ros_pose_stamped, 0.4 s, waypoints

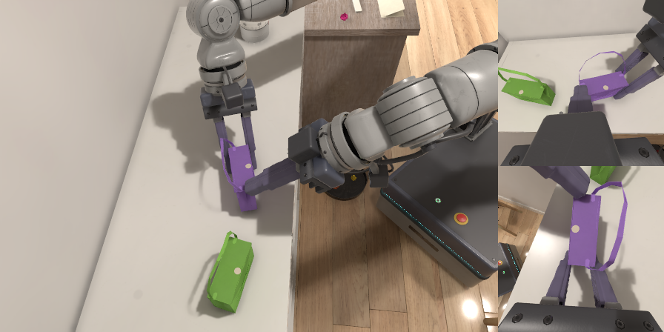R 898 -214 1069, 22 38 -90, 87 -50 0, 27. L 926 -136 1129, 58 -50 -65, -66 -75 -1, 0. Camera 1062 99 1615, -26 -46 -85, -78 62 -10
right_pose: {position: {x: 0.8980, y: -0.2142, z: 1.0689}, orientation: {x: -0.842, y: -0.489, z: -0.197, w: 0.113}}
right_gripper: {position: 0.0269}
left_pose: {position: {x: 0.9256, y: -0.1364, z: 1.1289}, orientation: {x: 0.849, y: -0.320, z: 0.397, w: 0.142}}
left_gripper: {position: 0.0000}

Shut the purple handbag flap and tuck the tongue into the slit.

right_pose: {position: {x: 0.9006, y: -0.2089, z: 1.0698}, orientation: {x: -0.842, y: -0.487, z: -0.200, w: 0.115}}
right_gripper: {position: 0.0260}
left_pose: {position: {x: 0.9220, y: -0.1435, z: 1.1243}, orientation: {x: 0.855, y: -0.315, z: 0.386, w: 0.143}}
